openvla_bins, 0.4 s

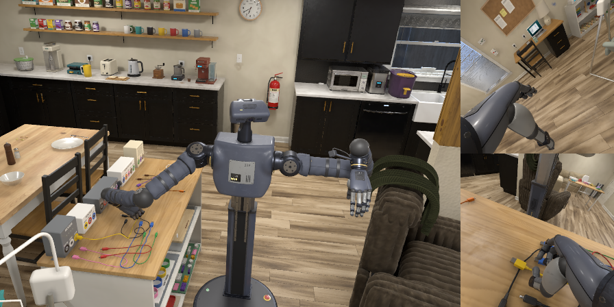R -526 347 1970, 2 70 71, 99 8 -10, 7, tips 17 31 106, 18 63 108, 7 43 75, -10 40 66, -22 39 59. L 464 196 1355, -4 91 42, 13 -41 90, 96, tips 15 12 123, 21 -106 124, 4 -106 125, -13 -107 122, -28 -104 102. Base. Camera 1198, 4 -91 -42

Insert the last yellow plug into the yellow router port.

127 145 143 142 124 125 20 128 128 128 128 128 128 128 128 128 128 128 128 128 128 128 128 128 128 128 128 128 255 128 128 128 128 128 128 128 128 128 128 128 128 128 128 128 128 128 128
